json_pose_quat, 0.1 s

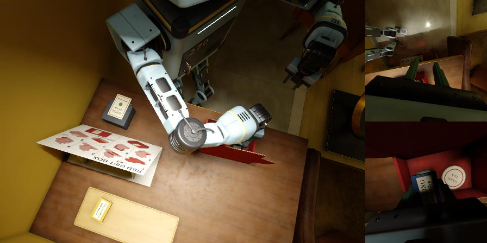R 455 -86 101, 13 -17 -98, -79 -61 1, 57. L 413 187 239, 1 0 -100, 99 13 1, 36. Base. Camera 441 -428 1074, -22 19 -96, 64 77 0
{"right": {"position": [0.455, -0.086, 0.101], "rotation": [0.050, 0.892, -0.439, 0.095], "gripper": 0.057}, "left": {"position": [0.413, 0.187, 0.239], "rotation": [0.002, 0.659, 0.752, 0.004], "gripper": 0.036}, "base": [0.000, 0.000, 0.000]}

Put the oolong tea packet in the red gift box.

{"right": {"position": [0.455, -0.087, 0.090], "gripper": 0.048}, "left": {"position": [0.413, 0.188, 0.238]}}
